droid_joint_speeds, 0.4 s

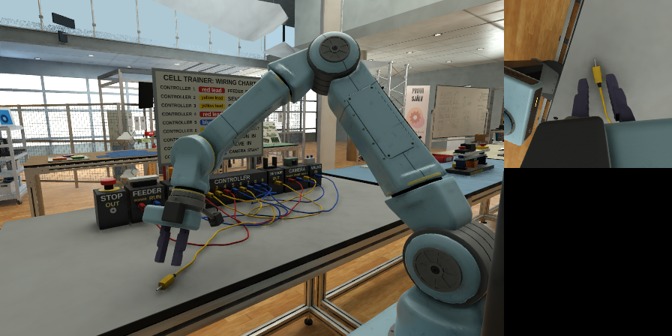R joints -1 32 52 113 -10 47 -91, 357 356 52, -26 38 -89, 83 55 -1, 25. Torso joints 457. Base. Camera -112 507 293, 81 -56 -17, -57 -82 -1

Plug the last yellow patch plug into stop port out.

[-0.02, 0.05, -0.02, 0.01, -0.02, -0.04, -0.01, 0.66, 0.000, 0.000, 0.000, 0.000]
